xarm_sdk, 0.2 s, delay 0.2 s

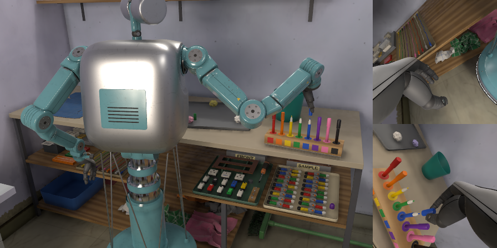R 182 -699 944, 1 -26 -97, 100 5 0, 3, tips 15 33 124, 16 58 125, 6 45 62. L 111 323 564, -26 0 -97, -97 0 26, 46, tips 15 -16 124, 21 -77 125, 4 -77 125. Base. Camera -1258 -467 1456, 91 19 -38, 19 -98 -4
right.set_servo_cartesian([182.5, -699.0, 944.3, -179.8, 15.0, 92.9])
right.set_gripper_position(26)
right.move_thumb(15.4, 33.5, 124.1)
right.move_index(15.8, 57.8, 125.3)
right.move_middle(6.4, 45.0, 62.4)
left.set_servo_cartesian([110.6, 323.1, 564.0, 165.0, -0.1, -90.2])
left.set_gripper_position(410)
left.move_thumb(15.1, -16.0, 124.3)
left.move_index(21.1, -77.4, 125.4)
left.move_middle(4.3, -77.4, 125.0)
base.move(0.0, 0.0, 0.0)

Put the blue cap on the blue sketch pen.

right.set_servo_cartesian([181.7, -698.3, 939.2, -180.2, 14.6, 92.7])
right.set_gripper_position(0)
right.move_thumb(16.1, 43.2, 121.3)
right.move_index(16.8, 48.7, 122.3)
right.move_middle(6.4, 45.0, 62.2)
left.set_gripper_position(411)
left.move_thumb(15.3, -16.2, 124.4)
left.move_index(21.0, -77.6, 125.4)
left.move_middle(4.3, -77.3, 125.1)
